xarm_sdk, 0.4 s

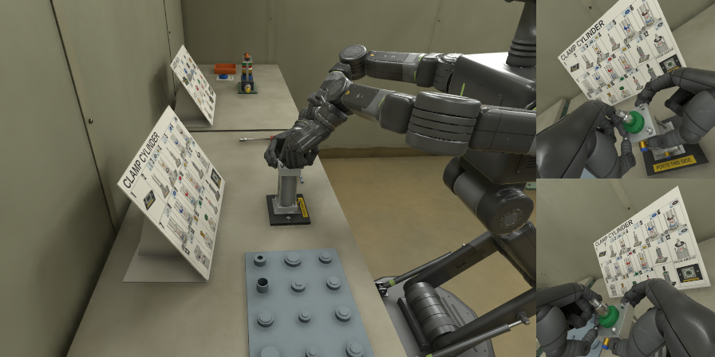R 545 -54 146, 0 94 -34, 100 0 0, 52, tips 16 13 124, 24 79 126, 7 79 125, -10 43 56, -22 42 51. L 522 -8 149, -1 0 -100, -98 -21 0, 0, tips 18 -37 105, 19 -58 107, 6 -43 68, -10 -40 60, -21 -40 54. Base. Camera 682 778 614, -9 -85 -53, -100 9 2
right.set_servo_cartesian([544.5, -54.2, 146.2, -179.8, -70.1, 89.6])
right.set_gripper_position(458)
right.move_thumb(15.5, 12.6, 124.2)
right.move_index(23.7, 79.1, 125.5)
right.move_middle(6.6, 79.4, 124.8)
right.move_ring(-9.8, 43.0, 56.1)
right.move_little(-21.7, 41.7, 50.6)
left.set_servo_cartesian([521.8, -7.9, 149.2, 179.7, 0.2, -77.8])
left.set_gripper_position(0)
left.move_thumb(18.0, -37.0, 105.5)
left.move_index(19.4, -58.1, 106.7)
left.move_middle(6.4, -43.5, 67.5)
left.move_ring(-9.7, -40.0, 60.0)
left.move_little(-21.3, -40.1, 54.1)
base.move(0.0, 0.0, 0.0)

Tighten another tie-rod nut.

right.set_servo_cartesian([543.8, -54.9, 146.2, -179.5, -70.2, 89.5])
right.set_gripper_position(326)
right.move_thumb(19.3, 49.4, 114.3)
right.move_index(22.3, 59.3, 122.2)
right.move_middle(5.5, 60.8, 119.1)
right.move_ring(-10.0, 42.8, 55.9)
right.move_little(-21.2, 41.3, 51.4)
left.set_servo_cartesian([521.8, -10.6, 148.7, 179.7, 0.0, -37.8])
left.set_gripper_position(16)
left.move_thumb(18.0, -35.0, 105.5)
left.move_index(19.4, -60.1, 106.7)
left.move_middle(6.4, -43.5, 69.4)
left.move_ring(-9.8, -40.0, 61.9)
left.move_little(-20.8, -39.4, 55.2)
base.move(0.2, -0.1, 0.0)
